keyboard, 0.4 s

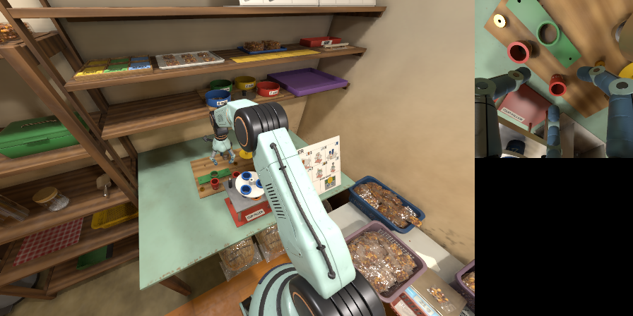R -80 601 611, -1 100 1, 76 0 64, 70, tips 0 -43 146, 38 21 147, -37 21 146. Base. Head -24 44. Camera 1576, 0 70 72, 100 0 0

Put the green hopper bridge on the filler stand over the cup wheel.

> a44 f71 w5 k1 q10 l1 x1
